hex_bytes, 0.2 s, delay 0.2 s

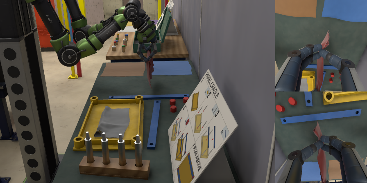R 29 477 1483, 0 100 0, -100 0 5, 0, tips 0 -4 142, 12 7 144, -12 6 144. L 37 475 1667, 0 100 0, 100 0 -5, 0, tips 0 4 141, 12 -6 144, -12 -7 145. Base. Camera 668, -2 40 92, 100 4 0

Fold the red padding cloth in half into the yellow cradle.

7EB7FC800800800800FFF800800800800800800800800800815805805800800800FF78008008008008008008008008007F37B1800
